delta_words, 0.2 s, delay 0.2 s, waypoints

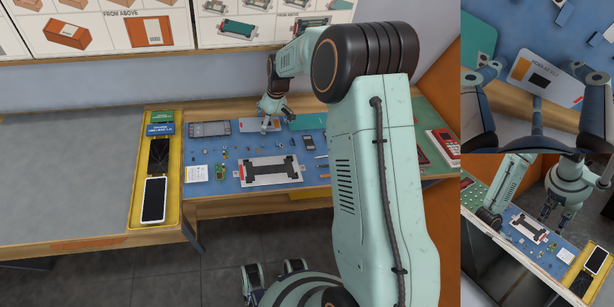R 150 647 547, 0 100 1, -100 1 -8, 94, tips 0 -63 147, 44 25 147, -44 25 147. Base. Camera 1488, 0 85 53, 100 0 0

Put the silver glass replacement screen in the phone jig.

R ccw 1 close 12t500508500i495497500m506496500 B500500500
